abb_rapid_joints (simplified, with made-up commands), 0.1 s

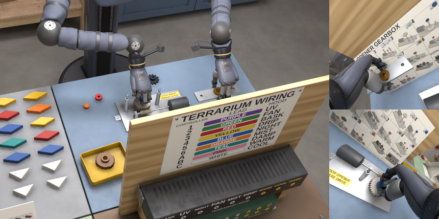R joints 82 34 -90 102 46 -78 78, 591 -105 71, 0 0 -100, 100 -8 0, 24, tips 16 27 124, 24 66 126, 6 65 125, -10 43 56, -22 42 51. L joints 94 12 -76 45 64 -69 30, 768 102 223, 2 0 -100, -100 7 -2, 39, tips 16 -19 124, 24 -72 126, 7 -73 125, -10 -43 56, -22 -42 51. Torso joints 624. Camera 1674 -745 1571, -52 36 -78, 43 89 13
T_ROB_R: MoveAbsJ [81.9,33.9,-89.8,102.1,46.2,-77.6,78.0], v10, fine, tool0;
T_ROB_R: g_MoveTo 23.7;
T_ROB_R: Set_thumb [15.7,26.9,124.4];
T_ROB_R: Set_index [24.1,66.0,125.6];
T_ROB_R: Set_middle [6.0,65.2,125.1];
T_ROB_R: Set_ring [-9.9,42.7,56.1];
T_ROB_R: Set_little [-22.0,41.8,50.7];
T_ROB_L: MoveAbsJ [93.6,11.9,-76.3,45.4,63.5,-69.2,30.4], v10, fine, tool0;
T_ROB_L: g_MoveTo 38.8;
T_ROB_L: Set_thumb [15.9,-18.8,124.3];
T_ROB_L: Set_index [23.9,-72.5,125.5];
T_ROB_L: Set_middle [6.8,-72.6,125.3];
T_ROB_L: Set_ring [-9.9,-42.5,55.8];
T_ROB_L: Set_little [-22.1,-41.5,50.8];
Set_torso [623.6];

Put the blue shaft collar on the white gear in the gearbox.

T_ROB_R: MoveAbsJ [81.8,33.9,-89.9,102.1,46.2,-77.5,78.0], v10, fine, tool0;
T_ROB_R: g_MoveTo 9.3;
T_ROB_R: Set_thumb [15.7,29.9,124.4];
T_ROB_R: Set_index [24.1,64.0,125.6];
T_ROB_R: Set_middle [6.0,64.2,125.0];
T_ROB_R: Set_ring [-10.1,42.5,56.0];
T_ROB_R: Set_little [-21.6,41.8,50.5];
T_ROB_L: MoveAbsJ [93.7,11.8,-76.2,45.4,63.6,-69.3,30.4], v10, fine, tool0;
T_ROB_L: g_MoveTo 24.1;
T_ROB_L: Set_thumb [17.0,-38.9,120.2];
T_ROB_L: Set_index [22.7,-62.1,123.5];
T_ROB_L: Set_middle [6.6,-64.5,123.3];
T_ROB_L: Set_ring [-10.0,-42.7,55.6];
T_ROB_L: Set_little [-21.8,-41.5,50.7];
